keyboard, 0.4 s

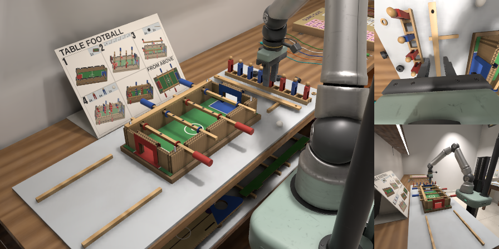R 257 627 1161, 0 100 0, -69 0 -72, 34. Base. Camera 715, -2 57 82, 100 4 0

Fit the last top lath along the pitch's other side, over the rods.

> f30
